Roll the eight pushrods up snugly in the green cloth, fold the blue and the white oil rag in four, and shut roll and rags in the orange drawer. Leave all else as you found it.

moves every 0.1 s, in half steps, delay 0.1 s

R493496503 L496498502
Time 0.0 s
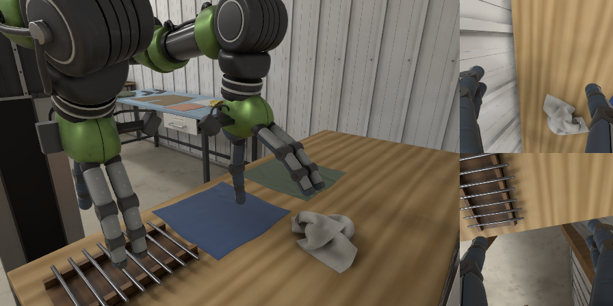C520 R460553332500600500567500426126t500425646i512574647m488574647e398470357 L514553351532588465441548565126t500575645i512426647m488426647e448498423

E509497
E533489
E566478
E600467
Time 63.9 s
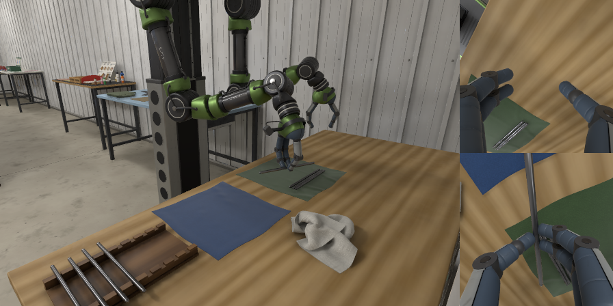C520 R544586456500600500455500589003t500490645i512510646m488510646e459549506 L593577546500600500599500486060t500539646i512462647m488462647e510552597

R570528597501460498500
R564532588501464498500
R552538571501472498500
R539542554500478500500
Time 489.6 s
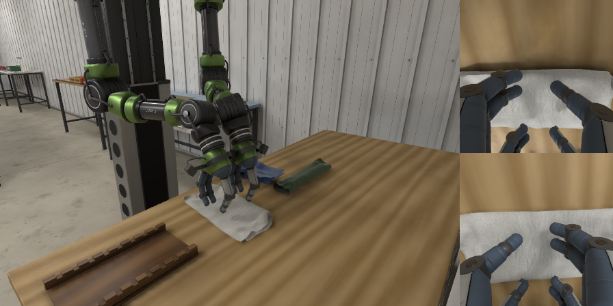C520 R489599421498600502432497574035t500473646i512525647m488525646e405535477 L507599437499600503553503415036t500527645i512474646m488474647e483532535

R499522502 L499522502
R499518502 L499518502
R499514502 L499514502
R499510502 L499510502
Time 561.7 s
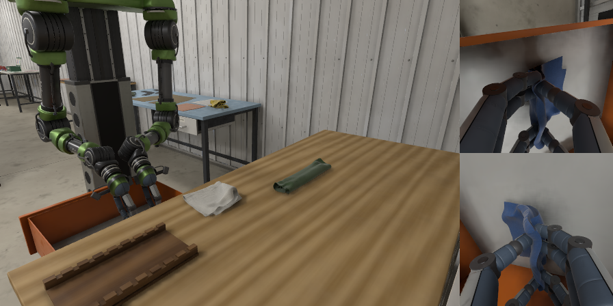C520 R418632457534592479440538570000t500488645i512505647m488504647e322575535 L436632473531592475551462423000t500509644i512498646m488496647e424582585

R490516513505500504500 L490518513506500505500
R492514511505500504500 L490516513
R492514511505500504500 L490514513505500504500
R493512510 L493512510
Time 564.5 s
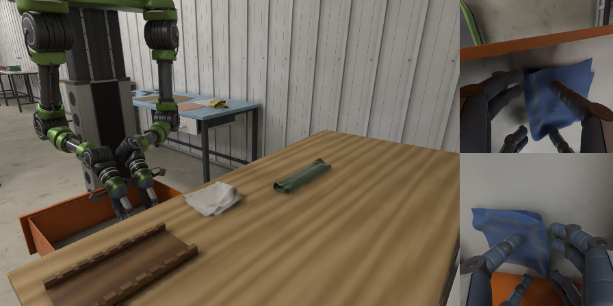C520 R412637464527595487437528573035t500473646i512525646m488525646e319574536 L430637480525595484553472420034t500526645i512475646m488475647e424582587

R504456498t500510497i500492498m500492498 L504458498t500491497i500507498m500508498
R508440496501502506500t500497501i500501500m500501500 L508442496501500506500t500502501i500500501m500499501
R515428494501502508500t500504499i500496499m500496499 L515428494502502507500t500496499i500503500m500503499
R522414491501502508500t500495502i500502501m500502501 L522414491503502510500t500504502i500498501m500497501
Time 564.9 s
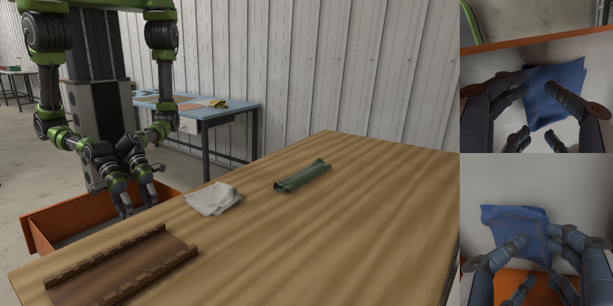C520 R413631464526596487437527573021t500482643i512520645m488520645e319574536 L430631479524596484553473420021t500519644i512480645m488481646e424582587

R530404487502502511500i500502501m500502501 L530402487504502511500i500499501
R536396485503502512500 L538396486503502512500
R545394483502502514500 L545394483505502514500
R555400483502500514500 L556400482505502514500t500501500
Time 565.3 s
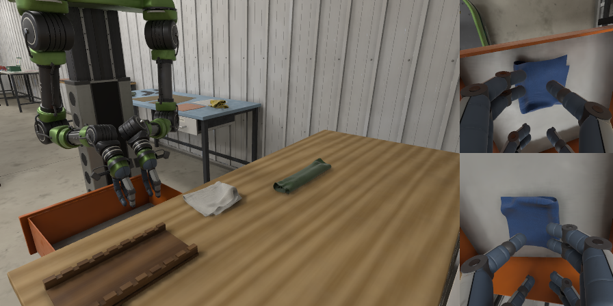C520 R417617462520597488437522574027t500478645i512521646m488521646e324577530 L435617477518597485554478419026t500522645i512478646m488479646e424582584

R566410485503500512500 L569410481504500511500
R579422484504500511500 L583422479506500509500
R590432483504500511500 L594432478506500509500
R598440483504500511500 L601440478507500508500
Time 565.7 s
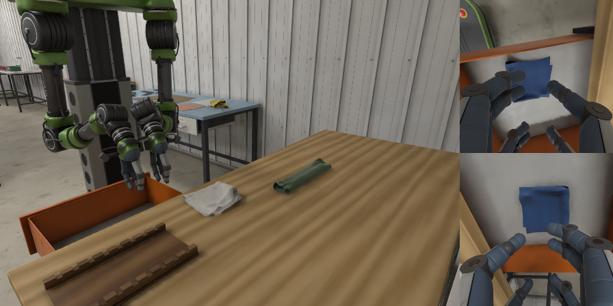C520 R427602459513599489435517574028t500477645i512522646m488522646e339581519 L445602474511599488555484418028t500523645i512478647m488478646e426581575

R600444482506500509500 L606446479505498506500
R600448482504498508500 L604450478505498506500
R597456480505500506500 L601456475504498505500
R594466475504500505500 L596468472504500505500
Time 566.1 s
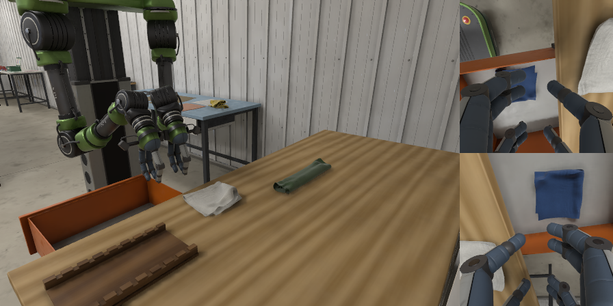C520 R443593455508599492434511575028t500477645i512522646m488522646e360582507 L461593470507599492556489418028t500523645i512478647m488478646e431578565

R587478470504502505500 L590478470504502505500
R581490465 L582490467505502504500
R573498465503502502500 L575498466503502502500
R563506469 L561506468
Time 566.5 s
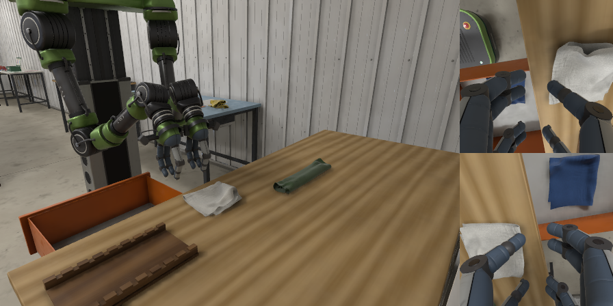C520 R457589451504600495434507575028t500477645i512522646m488522646e376578500 L476589465503600494556493417028t500523645i512478647m488478646e439573555

R549512474 L549512474
R532514481 L532514481500500500500
R518512489500500500500 L518512489
L509508494
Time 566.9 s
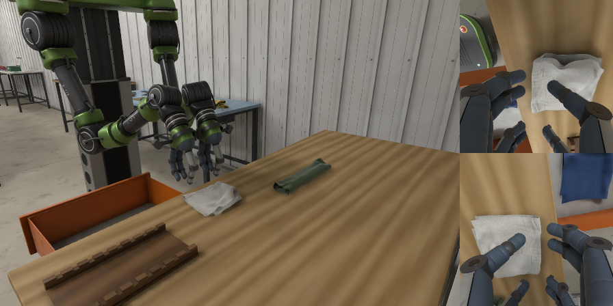C520 R466591446503600496435505576028t500477645i512522646m488522646e383574496 L484590460503600495556495417028t500523645i512478647m488478646e443570551

hold
R500500500
hold
hold
R499504502 L499504502
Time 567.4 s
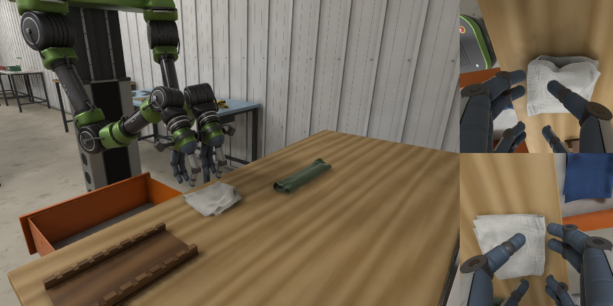C520 R468592445503600496435505576028t500477645i512522646m488522646e384574496 L486592459503600495556495417028t500523645i512478647m488478646e444570550

R499510502 L499510502
R499520502 L499520502
R499528502 L500528500
R499534502 L502532501
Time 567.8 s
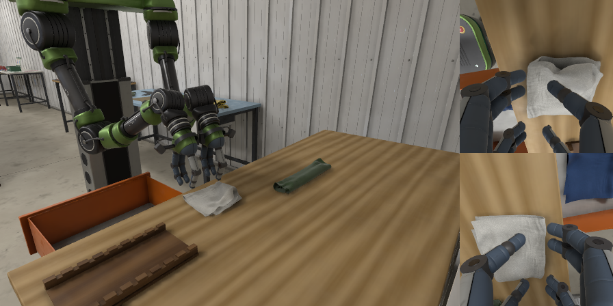C520 R468594445503600496435505576028t500477645i512522646m488522646e384574496 L486594459503600495556495417028t500523645i512478647m488478646e443570550

R499534502 L502534501
R500532503 L500532503
R500528503 L499528502
R500522503 L499522502
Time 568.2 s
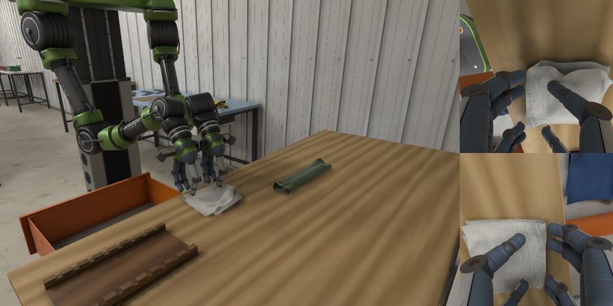C520 R468600445503600496435505576028t500477645i512522646m488522646e382575497 L487600459503600495556495417028t500523645i512478647m488478646e443571552

R499520502 L499518502
R499516502 L499516502
R499512502 L499512502
R499508502 L499508502
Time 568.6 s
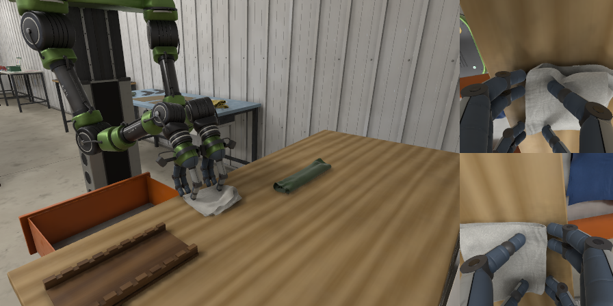C520 R468603445503600496435505576028t500477645i512522646m488522646e381575497 L487603459503600495556495417028t500523645i512478647m488478646e443571553

L499506502
hold
R499502502
hold
hold
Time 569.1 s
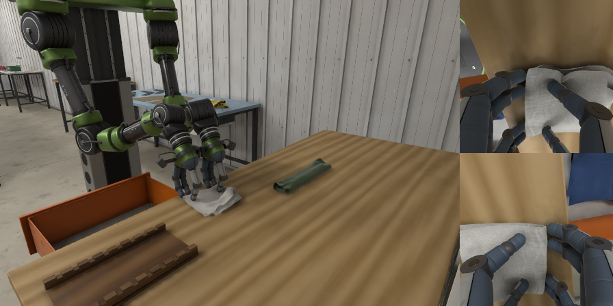C520 R468604445504600496435506576028t500477645i512522646m488522646e381576497 L487604459503600495556494417028t500523645i512478647m488478646e442572553

R500502500t500504500i500496500m500496500 L501502498t500495500i500505500m500505500
R502502497 L502502497
R504502495502500501500i500495500m500496500 L504502495i500505500
R504504495t500504500i500495500m500496500 L504502495502500501500t500495500i500505500m500505500
R502504494t500504500m500496500 L504502495t500495500i500505500m500505500
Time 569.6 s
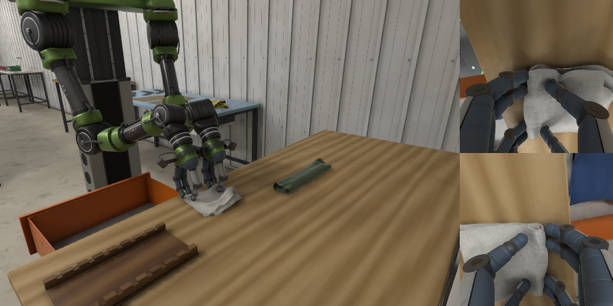C520 R468604444504600496435506576021t500481645i512518646m488519646e381575497 L487604458503600495556494417020t500519645i512483647m488482647e443571552

R502504494502500501500i500495500m500495500 L504502495i500505500m500505500
R502504494t500504500i500495500m500495500 L504502495502500501500t500495500i500505500m500506500
R502504494503500502500i500495500m500494499 L504502495t500495500i500506500m500506500
Rt500504501i500495500m500494500 Lt500495500i500506500m500506500
